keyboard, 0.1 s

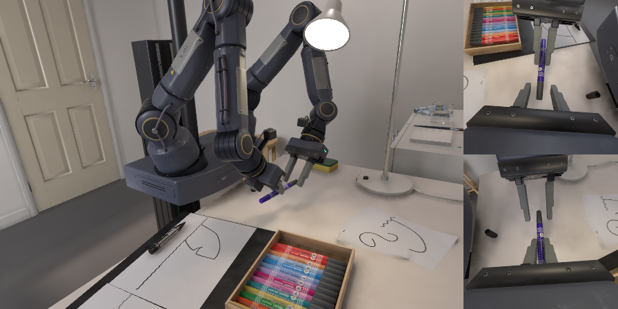R 101 357 706, 50 73 46, 68 0 -73, 13. L 153 359 756, -49 74 -45, -68 -1 73, 40. Camera 1179, -2 34 94, 100 7 0

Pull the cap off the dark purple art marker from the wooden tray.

R> x13
